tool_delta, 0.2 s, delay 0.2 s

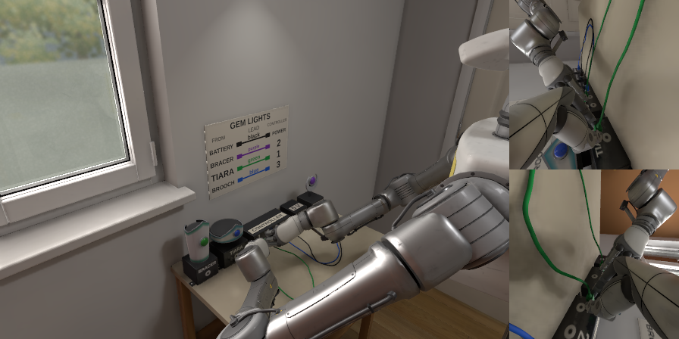R 43 720 966, -61 58 54, -66 0 -75, 1, tips 16 38 135, 17 62 136, 7 49 67, -11 47 59. L -38 720 884, -55 58 60, -74 0 -68, 0, tips 17 -39 134, 17 -61 136, 7 -49 67, -11 -46 60. Base. Camera 777, 0 41 91, 100 1 0

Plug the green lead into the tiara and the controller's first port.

R500500500500500500499t501518494i503483494m500500501r500500501 L498501503502500501500t502485495i503517493m500500500r500499499 B500500500
